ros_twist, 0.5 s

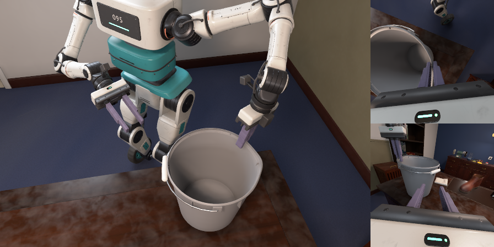R 385 249 257, 27 92 -28, 96 -29 0, 48. L 243 586 250, 10 -14 -98, -96 24 -13, 8. Camera 843 769 993, -56 -38 -74, -56 83 1

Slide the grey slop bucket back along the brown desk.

right_twist: {linear: {x: 0.000, y: 0.000, z: 0.000}, angular: {x: 0.00, y: 0.00, z: 0.00}}
right_gripper: {position: 0.048}
left_twist: {linear: {x: -0.042, y: 0.149, z: 0.000}, angular: {x: 0.01, y: 0.00, z: -0.61}}
left_gripper: {position: 0.000}
